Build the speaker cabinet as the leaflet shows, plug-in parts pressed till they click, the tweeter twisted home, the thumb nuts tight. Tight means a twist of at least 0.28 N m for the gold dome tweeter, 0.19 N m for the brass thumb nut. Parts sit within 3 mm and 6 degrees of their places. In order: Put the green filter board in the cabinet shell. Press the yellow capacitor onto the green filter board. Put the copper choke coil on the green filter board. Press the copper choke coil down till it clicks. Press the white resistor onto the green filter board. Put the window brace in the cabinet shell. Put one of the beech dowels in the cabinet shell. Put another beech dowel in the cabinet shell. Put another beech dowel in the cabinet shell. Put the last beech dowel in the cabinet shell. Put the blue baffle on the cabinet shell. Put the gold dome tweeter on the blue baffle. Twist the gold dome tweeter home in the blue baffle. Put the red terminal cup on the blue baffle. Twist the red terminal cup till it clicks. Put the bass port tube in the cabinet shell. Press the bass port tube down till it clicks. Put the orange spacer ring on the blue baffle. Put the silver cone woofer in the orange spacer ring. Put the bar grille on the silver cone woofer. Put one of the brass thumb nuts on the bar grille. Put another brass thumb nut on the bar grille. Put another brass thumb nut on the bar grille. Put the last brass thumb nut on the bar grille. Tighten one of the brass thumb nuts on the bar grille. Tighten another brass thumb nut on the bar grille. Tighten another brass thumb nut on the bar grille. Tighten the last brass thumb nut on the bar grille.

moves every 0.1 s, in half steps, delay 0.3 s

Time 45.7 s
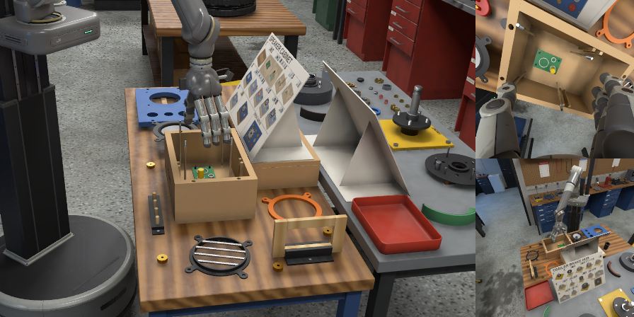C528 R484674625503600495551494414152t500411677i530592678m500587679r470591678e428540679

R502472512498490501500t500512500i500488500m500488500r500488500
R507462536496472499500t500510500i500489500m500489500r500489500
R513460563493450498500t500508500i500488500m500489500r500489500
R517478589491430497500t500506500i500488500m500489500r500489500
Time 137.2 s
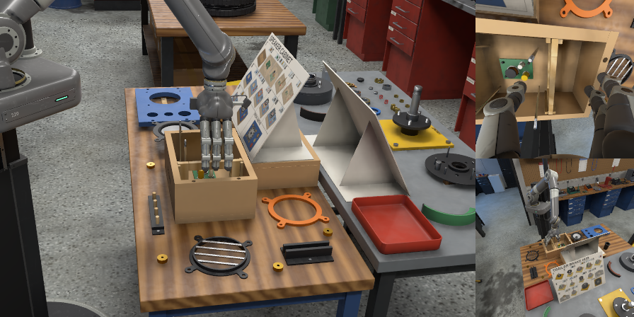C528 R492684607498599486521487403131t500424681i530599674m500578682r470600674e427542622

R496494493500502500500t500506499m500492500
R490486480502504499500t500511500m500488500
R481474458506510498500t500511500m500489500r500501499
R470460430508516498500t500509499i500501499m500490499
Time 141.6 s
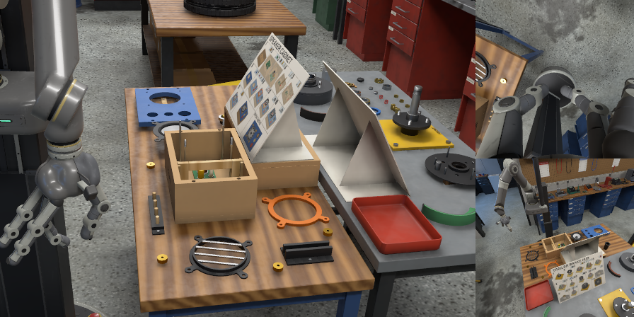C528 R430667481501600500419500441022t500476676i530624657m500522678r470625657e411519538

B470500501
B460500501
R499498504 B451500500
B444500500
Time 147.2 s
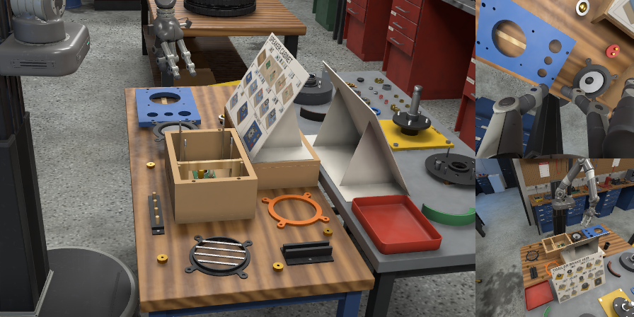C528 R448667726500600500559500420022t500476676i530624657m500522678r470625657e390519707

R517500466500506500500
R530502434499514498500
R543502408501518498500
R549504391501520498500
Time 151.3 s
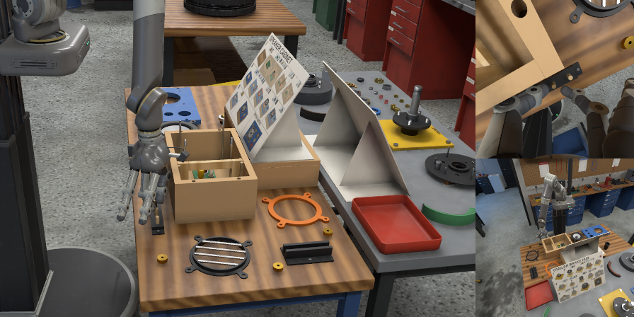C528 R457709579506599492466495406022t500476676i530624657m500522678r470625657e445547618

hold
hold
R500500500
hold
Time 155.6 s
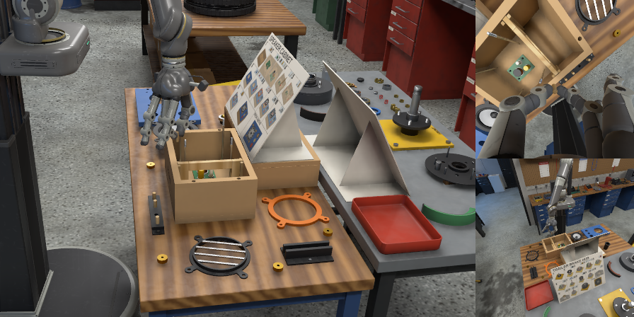C528 R469668610504599490443494418004t500485675i530603673m500513678r470595677e428519656

R490512618500528500500
R484526607500526500500
R484546578501518502500
R489558547502510501500
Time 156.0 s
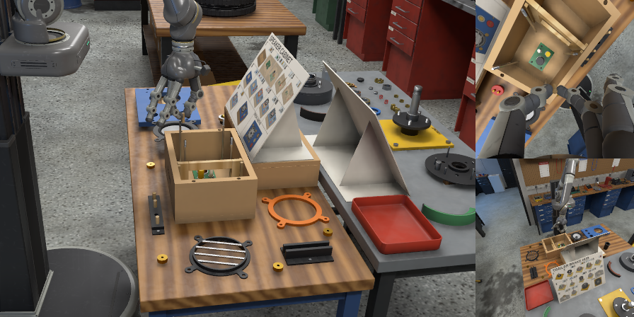C528 R470667637501599489426493433004t500485675i530603673m500513678r470595677e421517671

R496548520502506499500
R499528504
R499512502
R501506502
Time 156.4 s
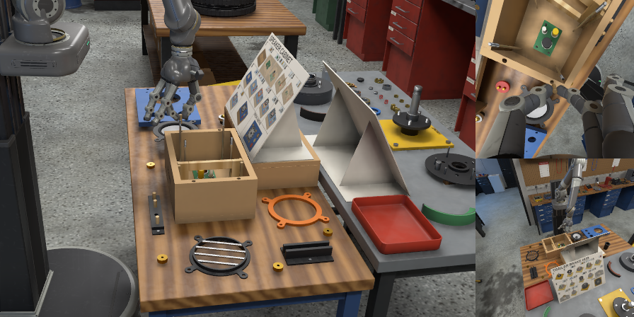C528 R467677652499599489419492442004t500485675i530603673m500513678r470595677e423522683

hold
hold
hold
hold
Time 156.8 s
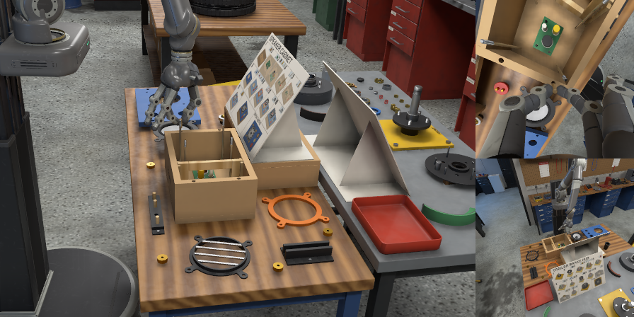C528 R467680653499599489418493443004t500485675i530603673m500513678r470595677e426524683

hold
R500508500
R500516500
R501518502
R501514502
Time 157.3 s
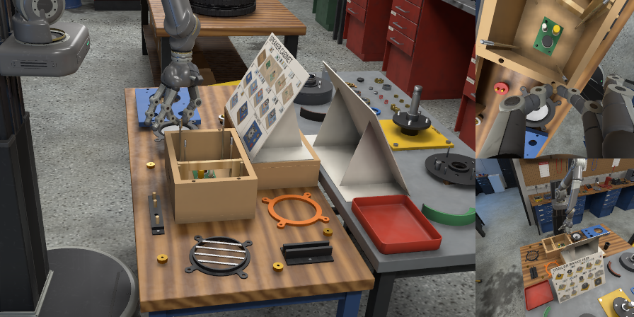C528 R467680653499599489418493443004t500485675i530603673m500513678r470595677e426524683

hold
R499502498
R500502500
hold
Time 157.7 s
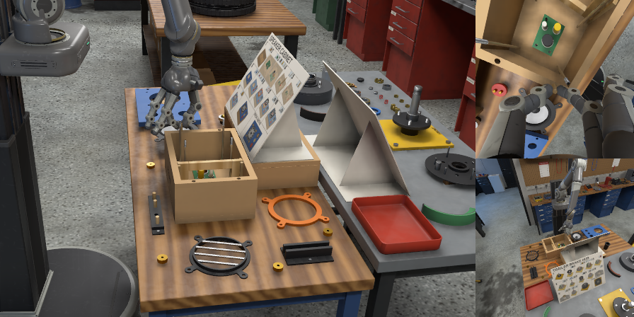C528 R467684653499599489418493443004t500485675i530603673m500513678r470595677e429527683

hold
hold
hold
R500506500
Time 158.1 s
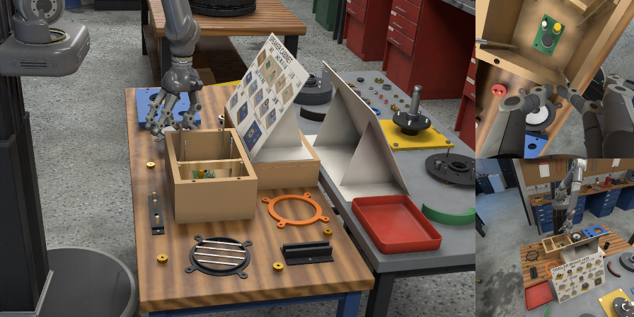C528 R467684653499599489418493443004t500485675i530603673m500513678r470595677e430527683

R500512500
R500510500
hold
hold
Rt500505498i500502499m500491496
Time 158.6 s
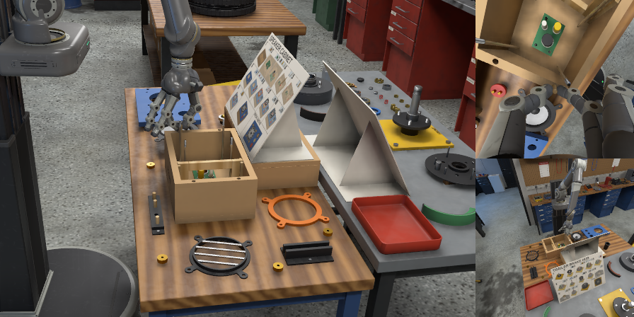C528 R467685653499599489418493443004t500485675i530603673m500513678r470595677e431528683

R498502499t500501500i500501500m500499500
Rt500498500m500501500
R500498500t500497500m500502500
R500488500t500496500i500499501m500503499
R500476500t500495500i500506496m500504499r500509496
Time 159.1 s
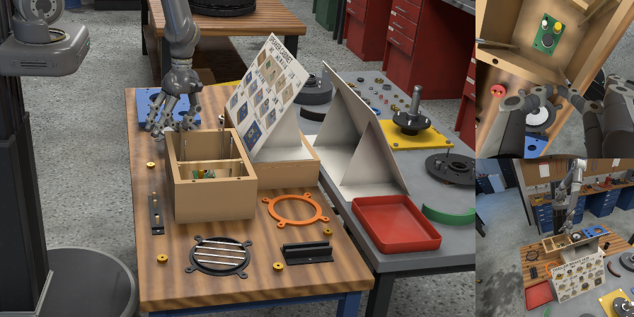C528 R467686653500599489418493443005t500485675i530603673m500513678r470595677e431528682

R498474501i500513491m500504500r500517491
R499478498i500511492r500518489
R502488499i500511492r500514491
R500494500i500510492r500512491
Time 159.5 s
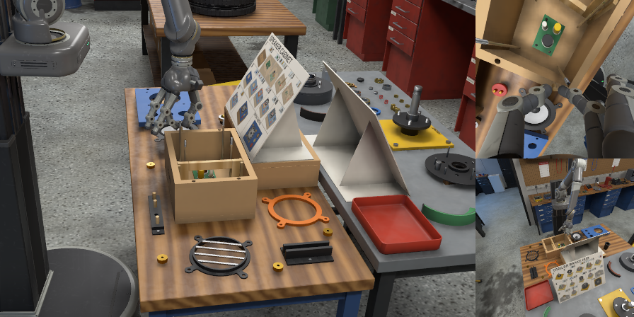C528 R467683653499599489418493443012t500482675i530604673m500517678r470596676e428526683

Ri500509492r500511491
R500498500r500508493
Ri500503497
Ri500505496
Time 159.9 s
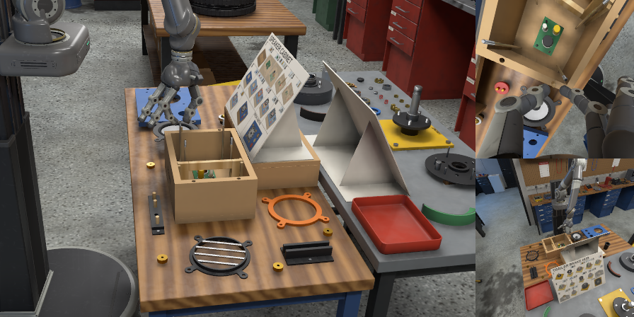C528 R467680653499599489418493443017t500479675i530619662m500519678r470616664e426524684

Ri500505496
Ri500505496r500501499
hold
Ri500501499
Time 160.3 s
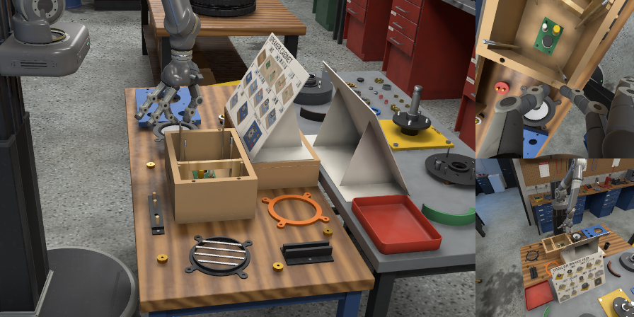C528 R467679653499599489418493443017t500479675i530620661m500519678r470623658e426524684

R499498498t500497500m500502500
R500486494
R498472486500496500500
R495460462502488499500
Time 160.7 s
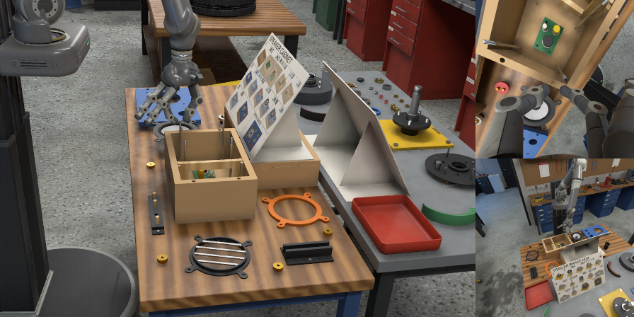C528 R467679653499599489418493443017t500479675i530625657m500519678r470624657e426524684

R492454433502482501500
R491472409503478503500
R490496397502474501500
R490512390502470501500e530506432
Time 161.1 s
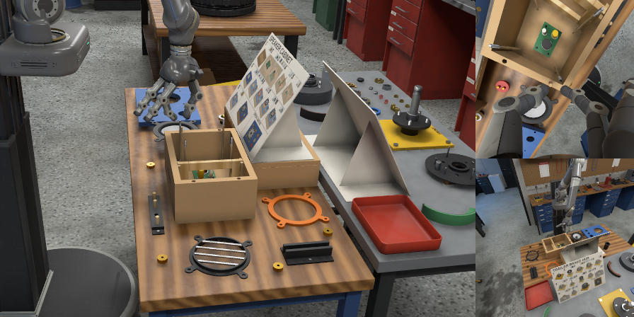C528 R466674649500599490421494439022t500476675i530625657m500521678r470624657e422520680

R489518386501470502500e541520448
R490522390501470502500e541524444
R489524395501470502500
R488524393501472502500
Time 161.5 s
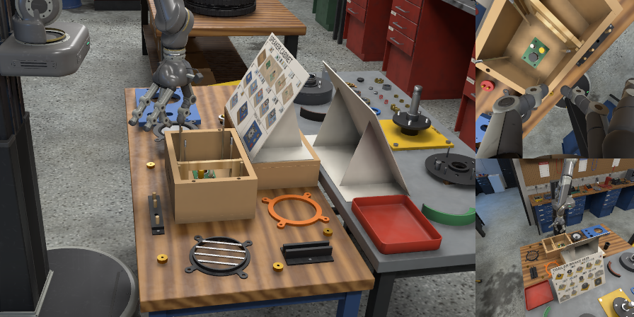C528 R465671630500600492432494427022t500476675i530625657m500521678r470624657e424518665

R488526393501472502500
R491532394501470502500
R491542394501470502500
R489556403501474502500
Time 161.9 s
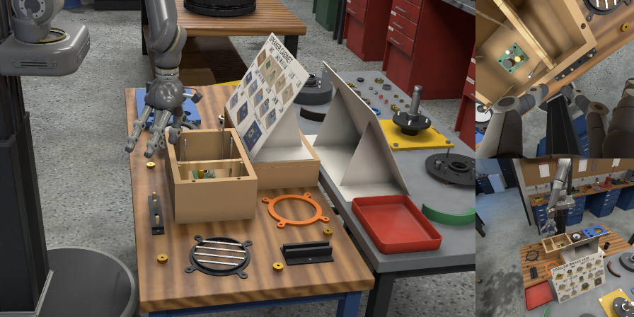C528 R462677602500600493454494412022t500476675i530625657m500521678r470624657e432523648

R490570417501478502500
R494576439500484500500
R497574463500490500500
R499556484
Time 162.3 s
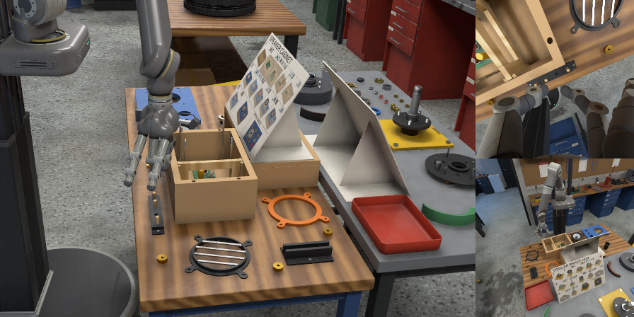C528 R459686579499600495474495403022t500476675i530625657m500521678r470624657e436532627

R501534496498498499500
R499516498
R500508500
R500504500
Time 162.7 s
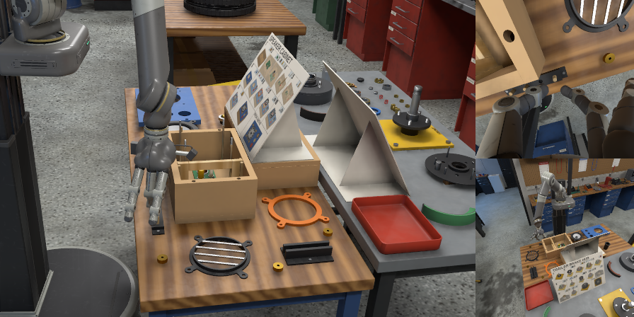C528 R458701570498600496483496402022t500476675i530625657m500521678r470624657e440544613

hold
R500500500
hold
hold
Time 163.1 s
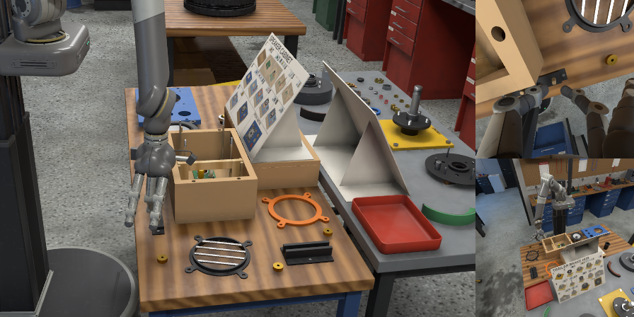C528 R458705569499600495484495402022t500476675i530625657m500521678r470624657e441546612

hold
R502510499
R502522499
R502532499
R501534498
R500526500
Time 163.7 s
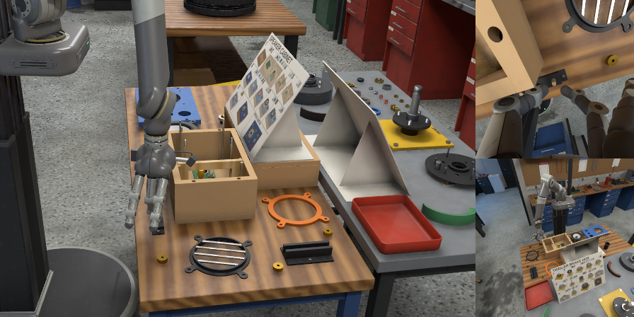C528 R459705569499600495483495402022t500476675i530625657m500521678r470624657e441547611

R501514502
R501506502
R500502500
hold
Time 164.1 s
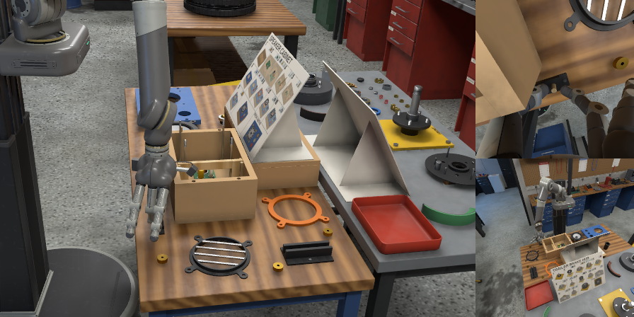C528 R459712569499600495483495402022t500476675i530625657m500521678r470624657e443552608

hold
R500500500
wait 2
Rt500504500m500495500
hold
Rm500495500
Rt500504500m500495500
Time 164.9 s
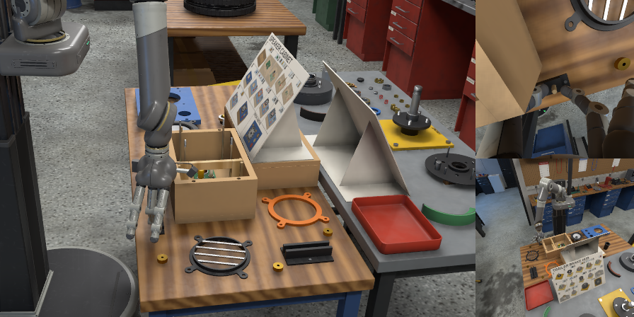C528 R459713569499600495483495402022t500476675i530625657m500521678r470624657e443553608

Rt500504500m500495500
Rt500504500m500495500
Rt500504501m500495500
Rt500501500m500497499
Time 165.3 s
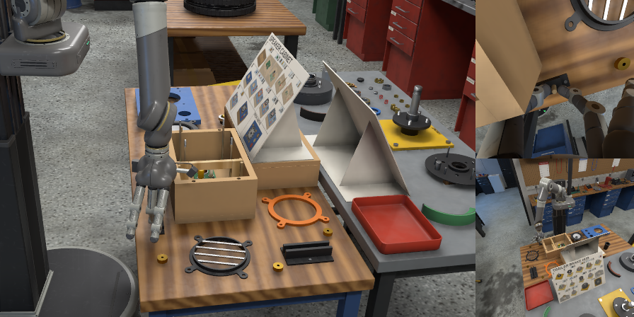C528 R459713569499600495483495402011t500481675i530625657m500515678r470624657e443553608

Rt500505498i500497503m500491496r500496504
Rt500509495i500493506m500484492r500493506
R500494500t500511495i500493506m500483492r500493506
R500484500t500511495i500492506m500483492r500492506
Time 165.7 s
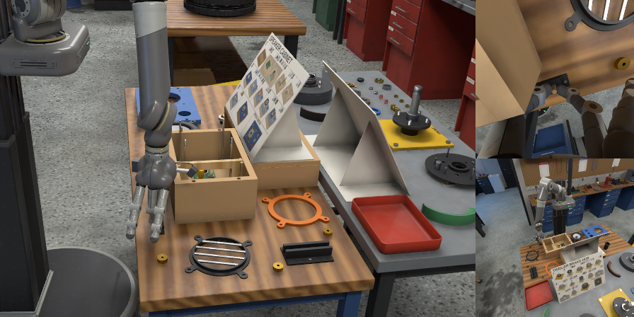C528 R459713569499600495483495402007t500482676i530625657m500513679r470624657e443553608

R500478500i500492506r500492506
R500478500i500492506r500492506
R500484500t500510496i500492505r500492505
R500490500i500492505r500492505
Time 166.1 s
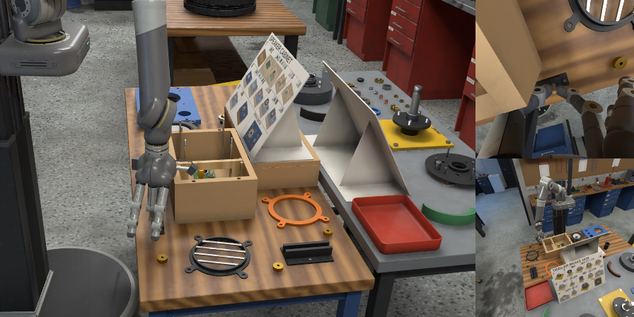C528 R459711569499600495483495402004t500484675i530617664m500511678r470616664e443551609

Ri500492505r500492505
Ri500492505r500492505
R498500501i500492504r500493504
hold
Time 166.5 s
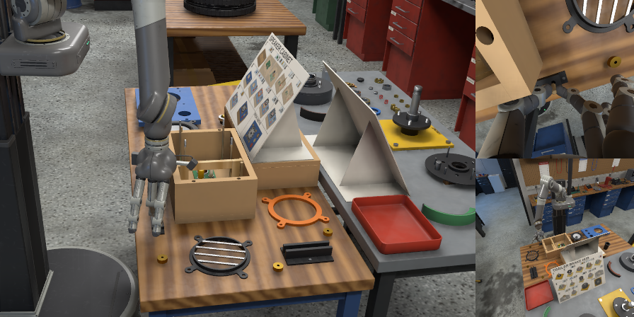C528 R459708569499600495483495402004t500484675i530607670m500511678r470606670e442549610

hold
Ri500496501
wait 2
R500486500
R502470499
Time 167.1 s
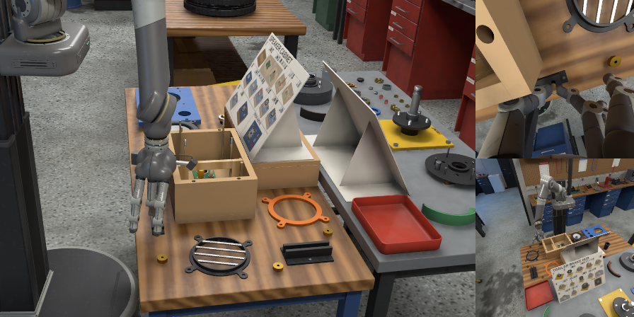C528 R459708569499600495483495402004t500484675i530596675m500511678r470599675e442549610

R505444503
R510422505
R524408510
R538406516
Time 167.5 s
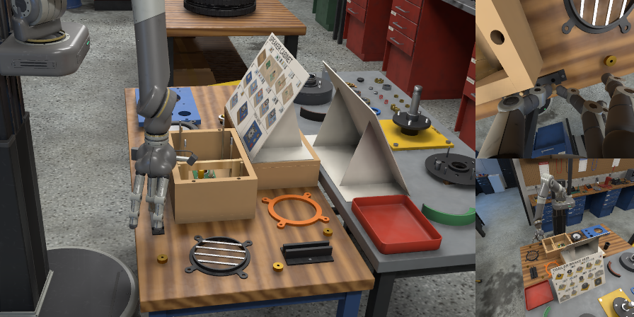C528 R459703569499600495483494402004t500484675i530594676m500511678r470599675e441546612

R559422522501498504500
R575446525
R573480526
R561504523501498502500
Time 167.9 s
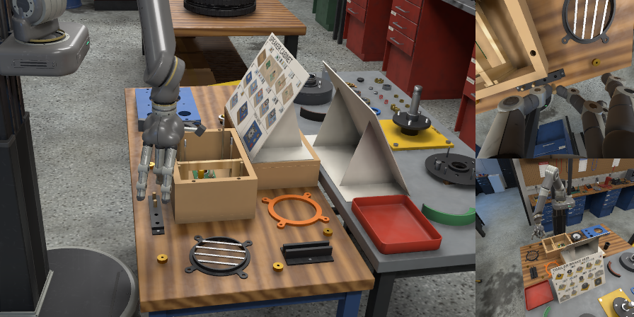C528 R465683572499600494483494402004t500484675i530594676m500511678r470599675e437534623

R540512515
R521508508
R509504503
hold
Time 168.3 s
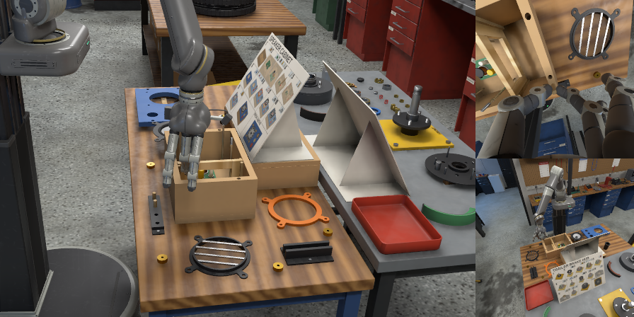C528 R480679577497600495485495401004t500484675i530594676m500511678r470599675e442535632

hold
hold
R500500500
hold
hold
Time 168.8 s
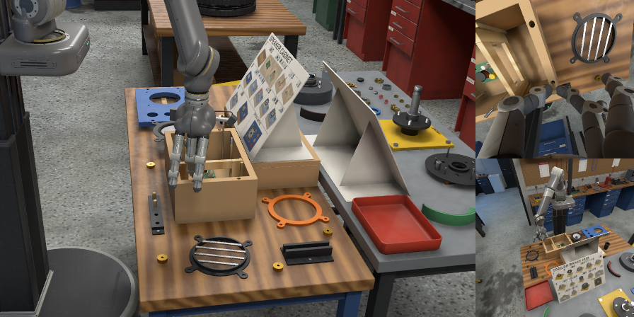C528 R482680578498600495485495401004t500484675i530594676m500511678r470599675e443537633

R501508502496500499500
R499516504493500498500
R499516504496500499500
R501512502
R499508498
R500506500
